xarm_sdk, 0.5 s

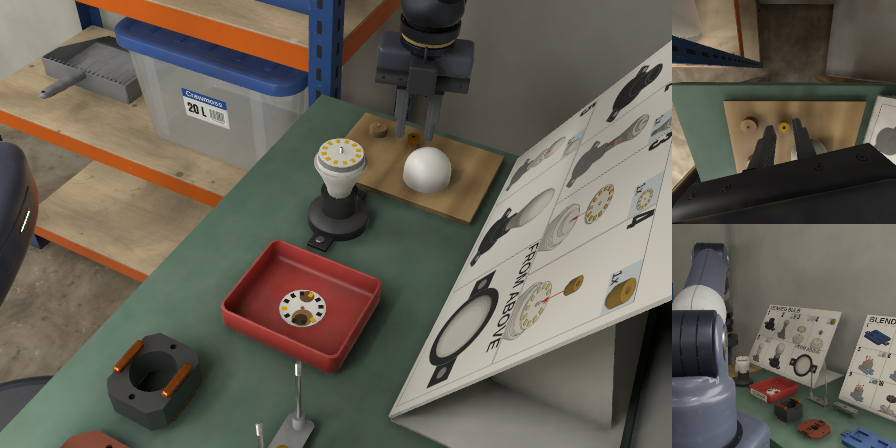R 595 311 34, 0 -1 -100, 99 -15 0, 26. Camera 493 -394 547, 1 71 -70, 100 3 3
arm.set_servo_cartesian([594.9, 310.9, 34.0, -179.9, 0.5, 81.6])
arm.set_gripper_position(200)

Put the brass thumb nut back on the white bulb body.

arm.set_servo_cartesian([595.1, 310.7, 21.6, -180.0, 0.4, 81.6])
